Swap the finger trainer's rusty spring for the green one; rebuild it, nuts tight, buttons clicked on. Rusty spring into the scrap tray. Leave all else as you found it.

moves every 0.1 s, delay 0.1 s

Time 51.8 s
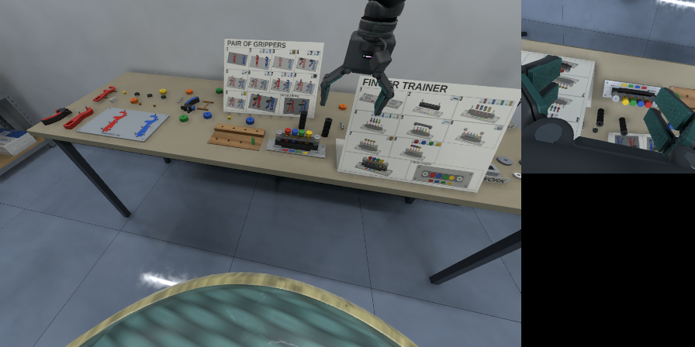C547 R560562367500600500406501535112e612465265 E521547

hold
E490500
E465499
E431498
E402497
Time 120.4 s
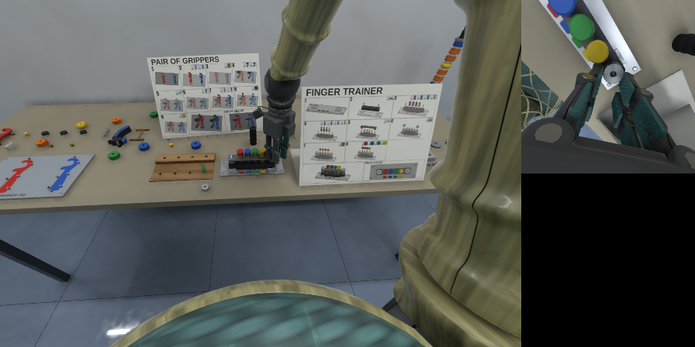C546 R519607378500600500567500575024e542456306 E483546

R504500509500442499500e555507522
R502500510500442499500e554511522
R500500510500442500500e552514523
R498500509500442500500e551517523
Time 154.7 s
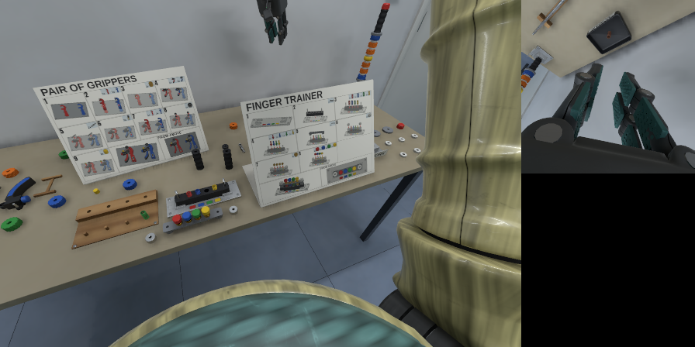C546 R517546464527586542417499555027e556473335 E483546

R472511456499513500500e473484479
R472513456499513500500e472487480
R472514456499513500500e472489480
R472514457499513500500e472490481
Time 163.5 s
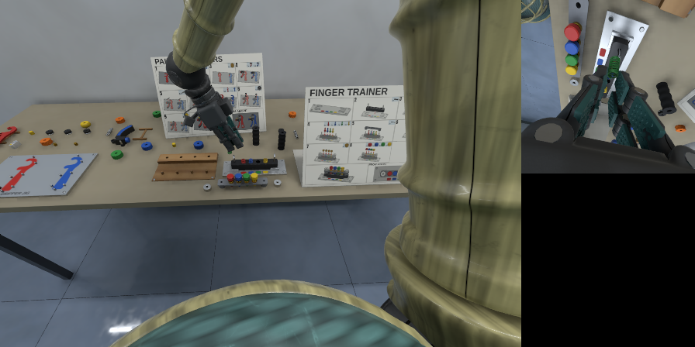C546 R491595378536593502495500600013e539461315 E483546

R545502505499500506500e547495500
R534507504499500504500e534498502
R519517502500500502500e514503507
R507522501
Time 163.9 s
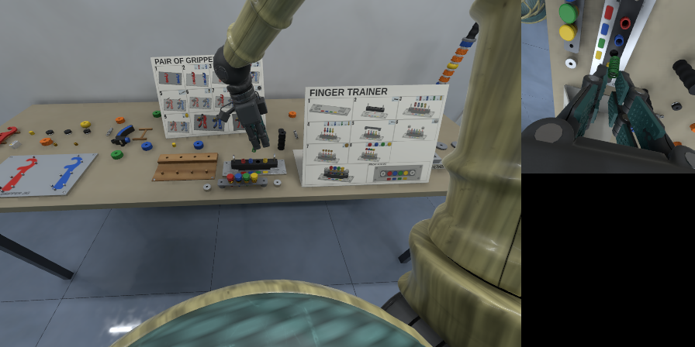C546 R508598380528596501495500600013e553461317 E483546

R502520500500500500500
R500512500
R500505500
hold
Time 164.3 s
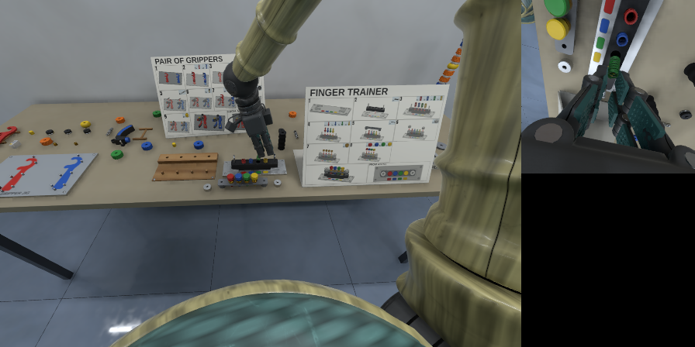C546 R509605380528596501495500600013e551462319 E483546

hold
hold
R500502500500500501500
R499504500500500502500
R499505500500500503500
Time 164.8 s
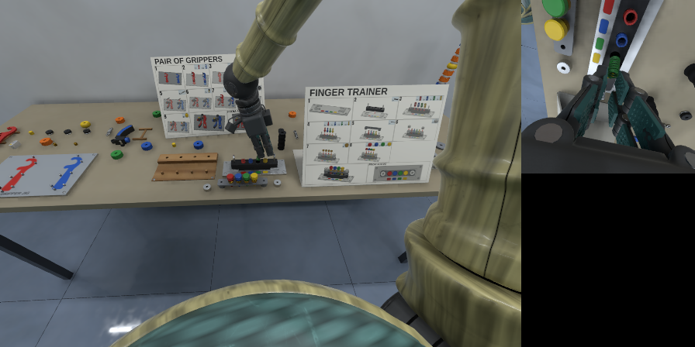C546 R509606380526597501495500600013e552463320 E483546

R500504500
R500503500500500500500
R500501500500500498500
R500500500501500495500e488500500
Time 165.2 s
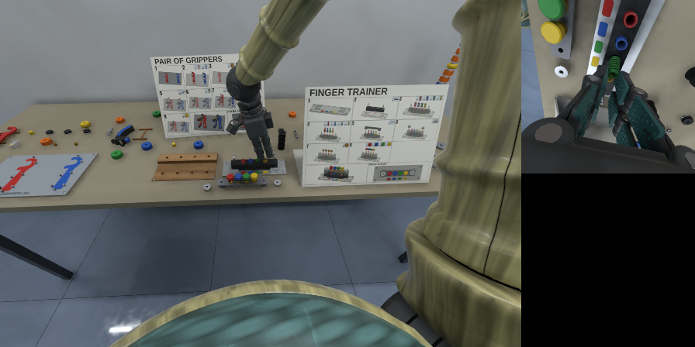C546 R509608381525597501495500600013e551463321 E483546

R498500499501500492500
R495501499501500490500
R494501499500500489500
R495502499500500490500
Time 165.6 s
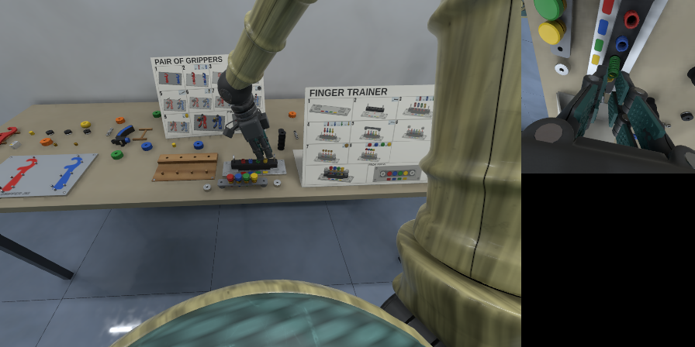C546 R508608380537593502495500600013e539464320 E483546

R496503500501500491500
R498504500501500493500
R499505500
R500505500
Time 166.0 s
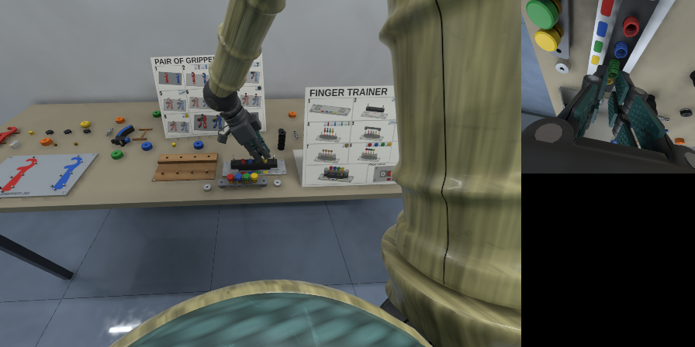C546 R507609380548588503495500600013e529466320 E483546

R501504500
R500502499
hold
hold
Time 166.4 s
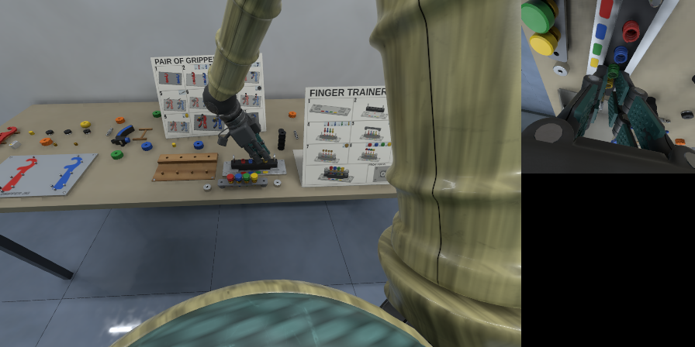C546 R507611380548588503495500600013e528466320 E483546

hold
R500500500500500500513
hold
hold
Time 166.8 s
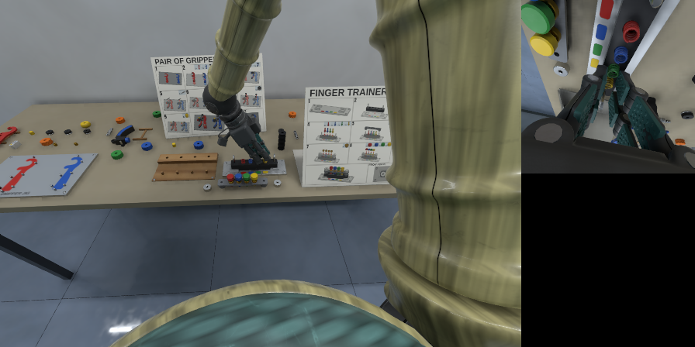C546 R507611380548588503495500600026e528466320 E483546

hold
hold
hold
R500492500e509497499
R499483499500500501500e514493494
